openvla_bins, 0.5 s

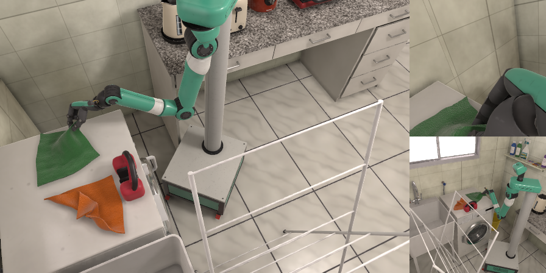R -617 -47 1514, -44 86 27, -79 -51 34, 0, tips 25 47 152, 25 70 153, 9 56 79. Camera 2288, 0 -56 -83

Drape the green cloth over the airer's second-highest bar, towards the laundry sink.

125 120 104 128 128 128 0 128 128 128 128 128 128 128 128 128
